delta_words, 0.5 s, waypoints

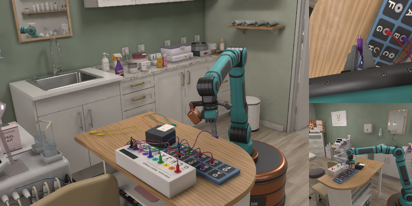R 243 609 1333, 12 99 -4, -29 -1 -96, 12. Base. Camera 740, -2 32 95, 100 6 0

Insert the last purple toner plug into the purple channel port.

R left 147 up 23 near 23 tipaway 3 ccw 26 tipleft 37 close 12 B500500500
